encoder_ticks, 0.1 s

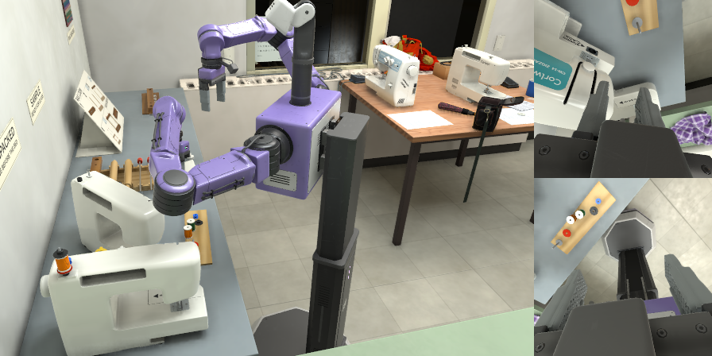R joints 141 20 78 100 102 110 -140, 359 1 446, 0 0 -100, 0 -100 0, 94. L joints 89 74 107 133 35 154 92, 340 291 294, -11 20 -97, -99 -14 9, 34. Torso joints 833. Base. Camera -374 1258 973, 34 -80 -49, -92 -40 2
3648,2273,2941,3185,3211,3297,452,94,3057,2892,3267,3567,2448,3803,3100,34,833,0,0,2048

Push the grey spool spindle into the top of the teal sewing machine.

3648,2273,2941,3185,3211,3297,452,94,3067,2868,3226,3568,2454,3783,2994,34,833,0,0,2048
